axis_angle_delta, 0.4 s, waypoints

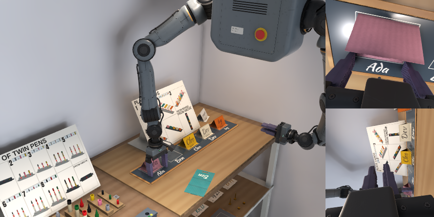R 254 22 183, 0 100 0, 0 0 -100, 16. L -193 333 27, 0 -10 -99, 100 -1 0, 94. Base. Camera -1274 -601 1004, 70 58 -42, 65 -76 1

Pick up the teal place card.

right position: 0.0 0.0 0.0
left position: 0.0 -1.0 1.2; rotation: 0.79 -0.06 -0.61 7.4
base: 0.0 0.0 0.0
